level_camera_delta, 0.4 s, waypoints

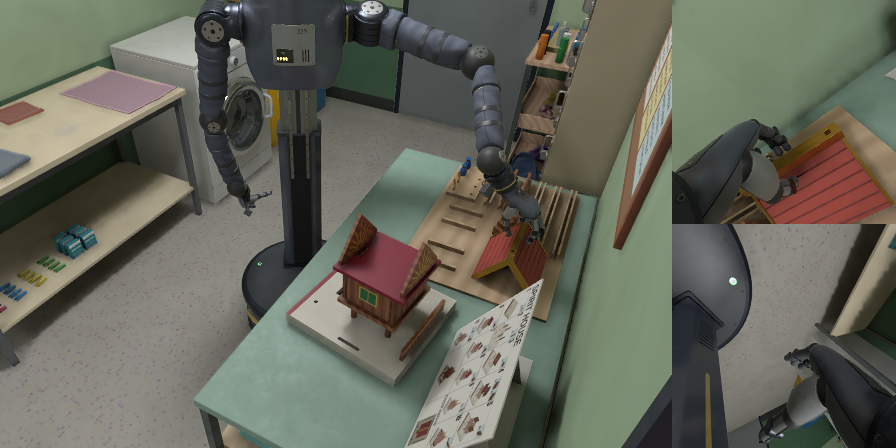R -298 1264 1755, 65 39 65, -66 71 24, 96, tips 15 -12 123, 21 106 124, 4 106 125, -13 107 122, -28 104 102. L 498 874 1060, 6 100 -3, -88 6 47, 38, tips 15 -21 124, 24 -74 126, 7 -73 125, -10 -40 66, -21 -39 59. Base. Camera 1821, 1 62 78, 100 -1 0

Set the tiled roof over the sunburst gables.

R500500500 L500500500500500500488t500495500i500509499m500508500r500499499l500500501 B500500500
